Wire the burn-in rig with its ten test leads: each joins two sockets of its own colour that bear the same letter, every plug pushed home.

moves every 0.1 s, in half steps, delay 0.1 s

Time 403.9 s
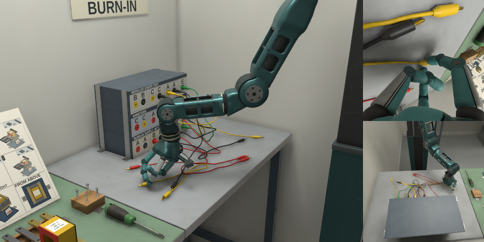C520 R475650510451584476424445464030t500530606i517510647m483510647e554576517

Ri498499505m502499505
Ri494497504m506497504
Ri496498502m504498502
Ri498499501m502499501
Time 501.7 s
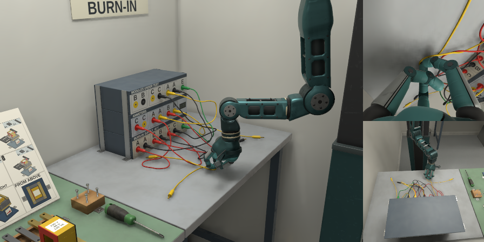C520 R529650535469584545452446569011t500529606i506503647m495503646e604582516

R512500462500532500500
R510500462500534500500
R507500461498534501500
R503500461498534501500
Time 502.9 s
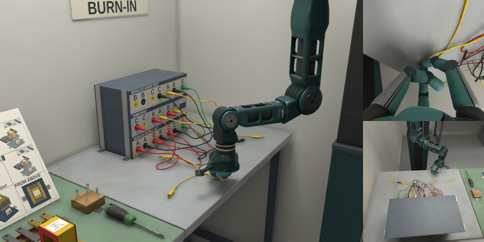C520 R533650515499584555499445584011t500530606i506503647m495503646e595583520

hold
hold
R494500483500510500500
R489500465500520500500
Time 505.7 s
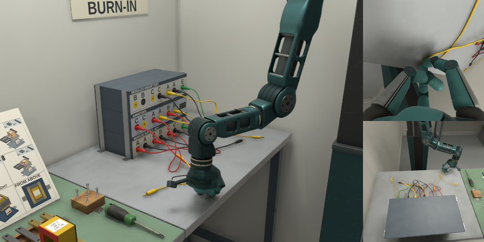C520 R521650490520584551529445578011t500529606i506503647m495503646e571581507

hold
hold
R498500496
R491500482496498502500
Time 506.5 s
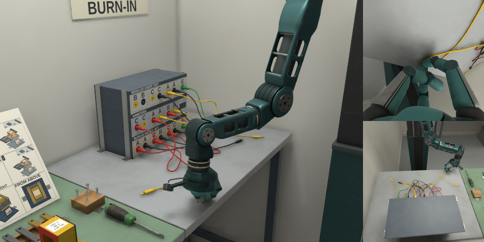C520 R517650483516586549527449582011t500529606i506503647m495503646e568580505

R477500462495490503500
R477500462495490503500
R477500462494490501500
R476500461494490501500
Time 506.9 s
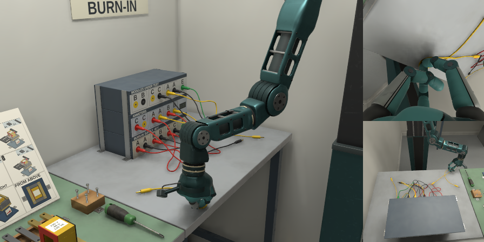C520 R512650474512588546521452585011t500530606i506503647m495503646e563578500

R478500464496490500500
R485500479
R495500494498498501500
hold
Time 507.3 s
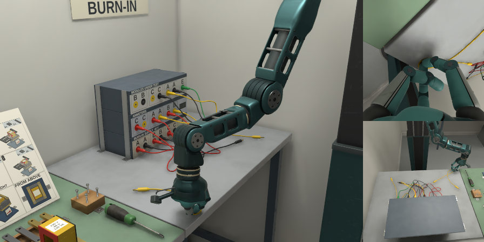C520 R508650468509589545516454587011t500530606i506503647m495503646e557575495

hold
hold
hold
R502492508
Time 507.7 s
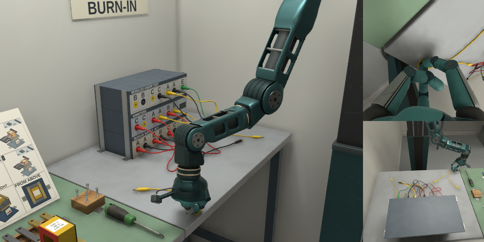C520 R508650468509589545516455588011t500529606i506503647m495503646e558575495

R504482518
R505468522502500499500
R503456523504500500500
R502458539508498498500
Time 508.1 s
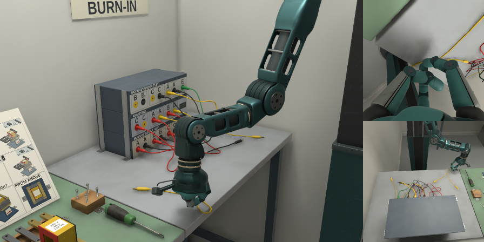C520 R508645472508589545516454587011t500530606i506503647m495503646e560576498

R503464559513496496500
R503474572514494497500
R503482577514494497500
R504488579511494499500
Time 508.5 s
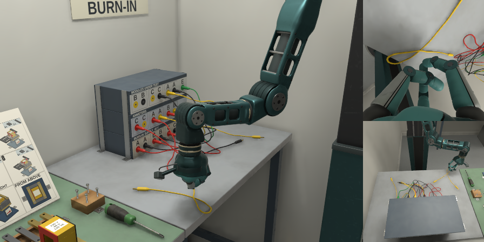C520 R509638485508585553513447584011t500529606i506503647m495503646e563578502

R505494580506494499500
R507502581504494500500
R508508579
R507516577502496499500
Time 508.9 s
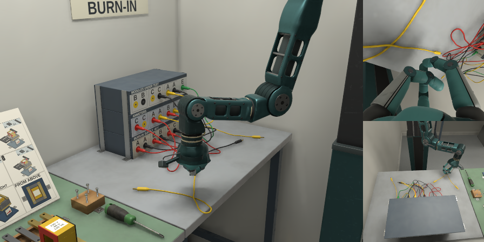C520 R510637503506582556509443582011t500530606i506503647m495503646e568581509

R507522577
R508526574
R509528567500498500500
R505520542
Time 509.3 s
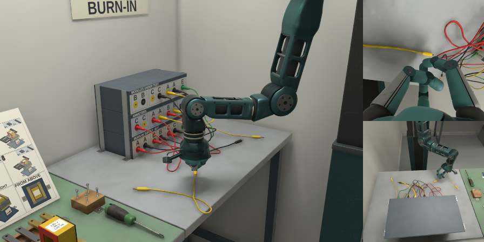C520 R512642520506582557508443582011t500530606i506503647m495503646e574582514

hold
hold
hold
hold
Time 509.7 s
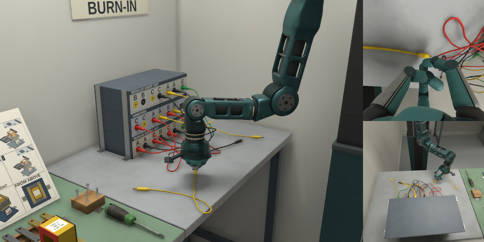C520 R512644523505582557507443582011t500529606i506503647m495503646e576583516

hold
R500498500
hold
hold
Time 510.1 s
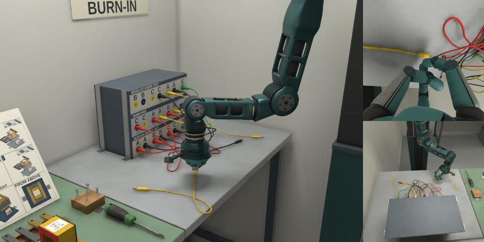C520 R512644523505582557507443582011t500530606i506503647m495503646e576583515

hold
Ri512507506m488507507
hold
Rm489506505
Ri505503502
hold
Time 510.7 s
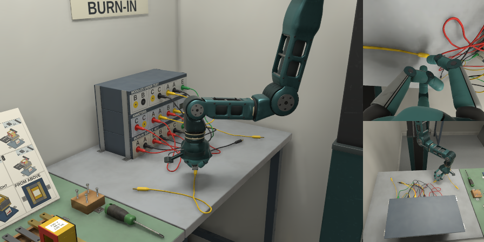C520 R512644523505582557507443582027t500529606i516509652m485509652e575583515

hold
hold
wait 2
R499516503
R497532504500502500500
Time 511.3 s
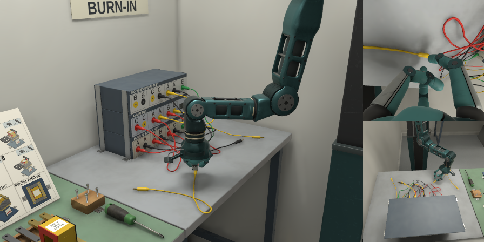C520 R512644523505582557507443582029t500530606i517510652m483510652e575583515

R498530501
R500520500
R500510500
R500504500
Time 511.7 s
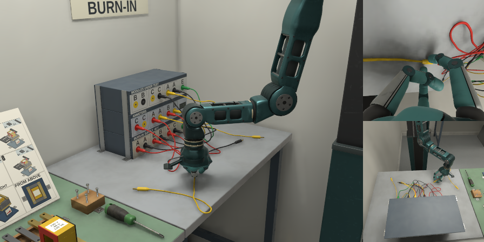C520 R512650524506582557508443582029t500530606i517510652m483510652e574582515

R500502500
hold
hold
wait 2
R500500500500498500500
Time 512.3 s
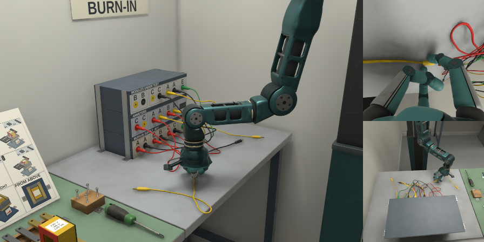C520 R512650523506582557508443582029t500530606i517510652m483510652e574582515

hold
hold
hold
hold
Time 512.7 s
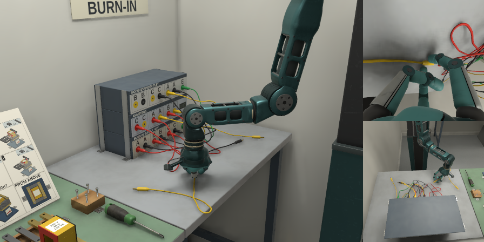C520 R512650523505582557507443582029t500530606i517510652m483510652e574582515

R503502501
hold
hold
R500500500
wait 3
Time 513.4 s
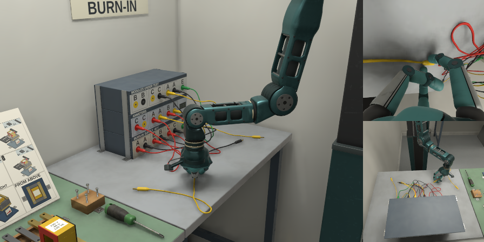C520 R512650524505582557507443582030t500530606i517510653m483510652e575582515

R500498500
Ri499500500
hold
R500500500
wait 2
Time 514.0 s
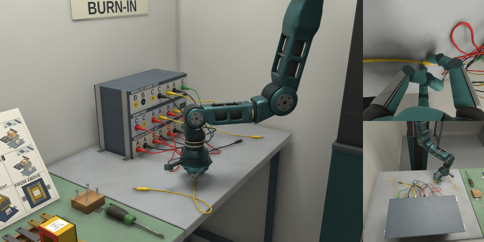C520 R512650524505582557507443582029t500530606i517510652m483510652e575582515

hold
R497502499
hold
Ri501500500
hold
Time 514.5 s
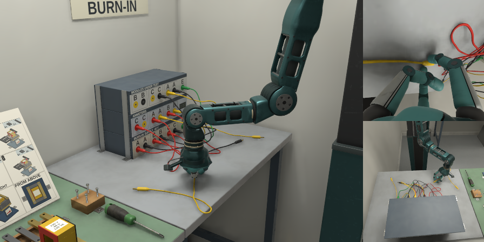C520 R512650523505582557507443582029t500530606i517510652m483510652e574582515

Ri502501500
Ri501501500
hold
Ri491495500m509495500
Ri478487486m522487486
Ri478487486m509495500
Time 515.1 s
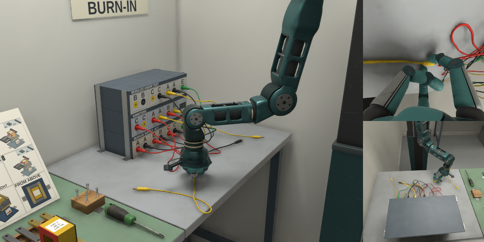C520 R512650523505582557507443582028t500530606i517510653m484509653e574582515

Ri479488484m519489486
Ri479488484m521488484
Rm522488484
Ri479488484
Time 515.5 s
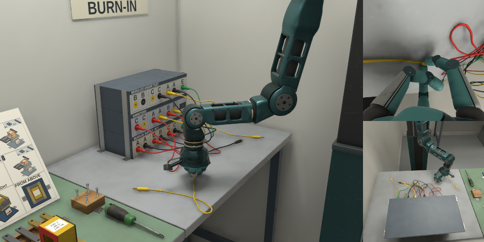C520 R512650523505582557507443582019t500529606i510506650m489506651e574582515

hold
hold
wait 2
R501498502
R501494502
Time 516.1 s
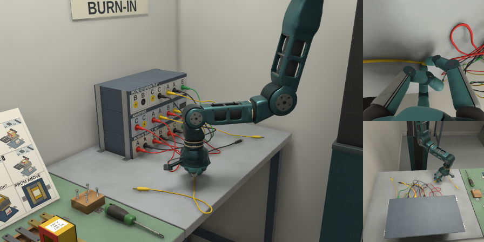C520 R512650523505582557507443582019t500530606i510506650m489506651e574582515

R500488500
R502486499
hold
hold
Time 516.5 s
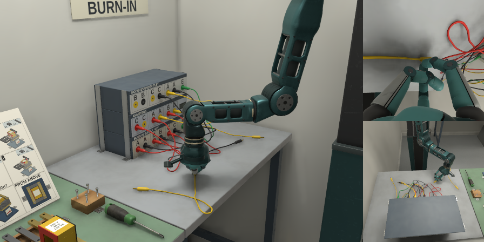C520 R512647523505582557507443582011t500529606i504502646m494504649e575583515

hold
hold
hold
Ri511506507m491505504
R500500500i513507507m489506504
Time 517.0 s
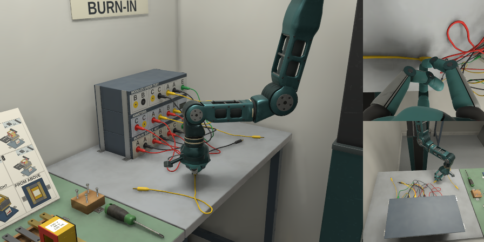C520 R512647523505582557507443582012t500530606i504503646m494504649e575583515

hold
hold
hold
hold
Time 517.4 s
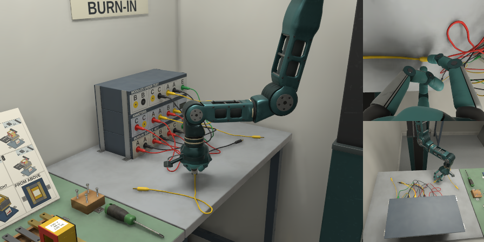C520 R512647523505582557507443582028t500529606i516509652m484509652e575582515

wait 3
R502508499500492500500
R501516497501486502500
R501514497
R500506500
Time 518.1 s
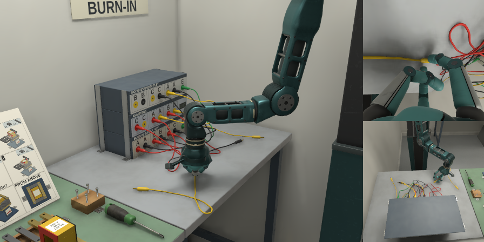C520 R512649523502582557503443582029t500530606i517510653m483510653e576583515

R498502501
hold
hold
hold
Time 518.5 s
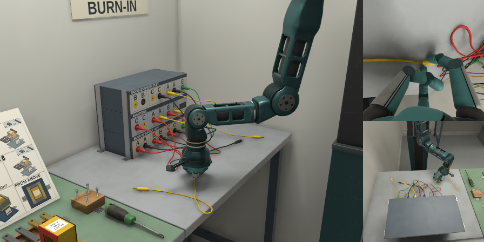C520 R512650523501582557502443582029t500530606i517510653m483510653e576583515

Ri481489492m519489492
Ri478487486m522487486
Ri479488485m521488485
Ri479488484m521488484
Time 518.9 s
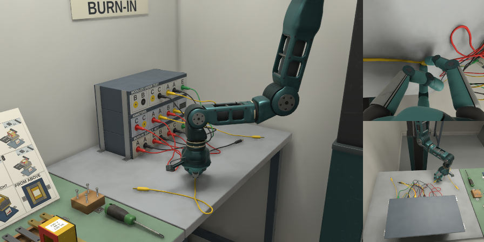C520 R512650523501582557502443582019t500530606i510506650m490506650e576583515

hold
hold
hold
hold
hold
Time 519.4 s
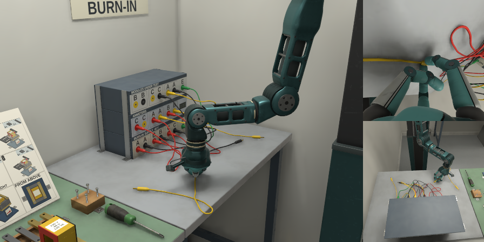C520 R512650523501582557502443582019t500529606i510506650m490506650e576583515

R500492500
R502484504502498499500
R505480524506496499500
R513478547513496498500
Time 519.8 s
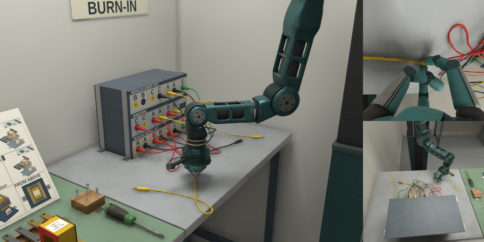C520 R512648524501581558501442581019t500530606i510506650m490506650e576583516

R511468557516492501500
R505458555516486501500
R499452552521478501500
R493450548523470502500
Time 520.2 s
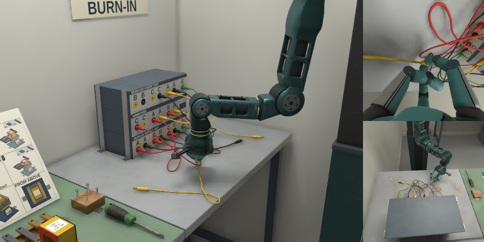C520 R514640536495574567495433574019t500529606i510506650m490506650e580583517

R487450545522464504500
R481454543520458504500
R474454542513456504500
R468454539509456504500
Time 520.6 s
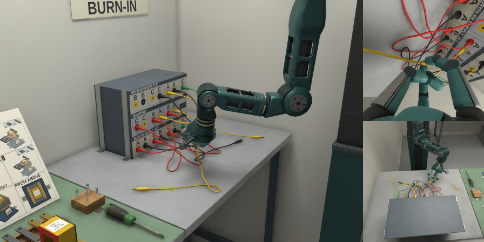C520 R509629546473564572477423559019t500530606i510506650m490506650e586584517

R461454538504458504500
R453458535501460506500
R445466534496462506500
R444474535496466504500
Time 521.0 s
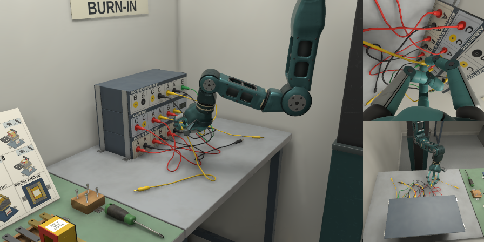C520 R501620553451561563465421550019t500530606i510506650m490506650e587584518

R439480535489472501500
R437488531484476495500
R444500522478478482500
R453512513473482473500
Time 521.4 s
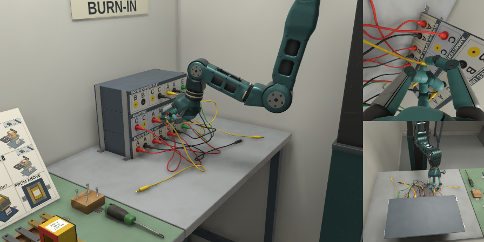C520 R486616561439567542452426548019t500529606i510506650m490506650e575582522

R454522512478488475500
R460526513486492480500
R478518509492496488500
hold
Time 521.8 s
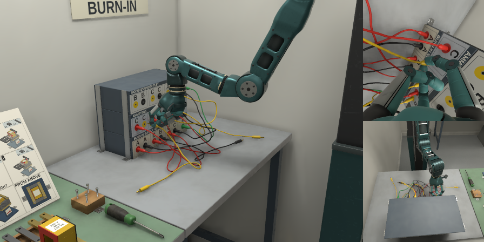C520 R477621563449581527437443552019t500530606i510506650m490506650e557576531

hold
hold
hold
R498500501
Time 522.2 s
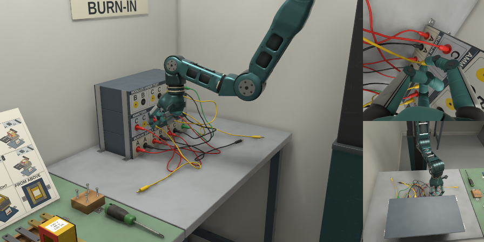C520 R477621563449582526436444553019t500529606i510506650m490506650e555576532

R495500503499500498500
R491500504496500497500
R493500504
R496500502499500498500
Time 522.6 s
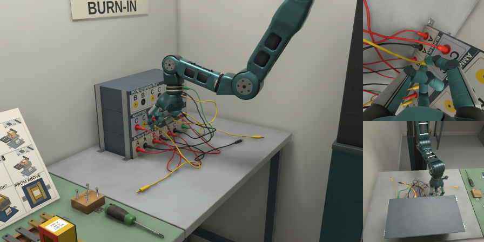C520 R476622563450583525436445554019t500530606i510506650m490506650e554575533

R498500501
hold
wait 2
R496500502
R496500504
